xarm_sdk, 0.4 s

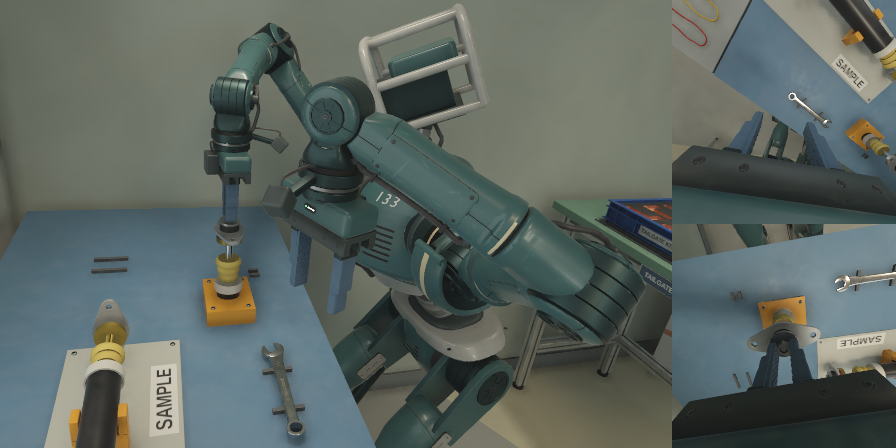R 362 -85 208, 1 0 -100, 5 100 0, 17. L 361 308 282, 1 -1 -100, 30 -95 1, 57. Base. Camera 589 779 603, -42 -81 -41, -90 42 10
right.set_servo_cartesian([361.9, -85.4, 207.9, 179.7, 0.4, 177.0])
right.set_gripper_position(128)
left.set_servo_cartesian([360.6, 308.5, 281.8, 179.2, -0.5, 17.4])
left.set_gripper_position(443)
base.move(0.0, 0.0, 0.0)

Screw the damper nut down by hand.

right.set_servo_cartesian([360.5, -85.6, 208.0, 179.8, -0.1, 122.6])
right.set_gripper_position(113)
left.set_servo_cartesian([360.3, 308.4, 281.9, 179.2, -0.5, 17.4])
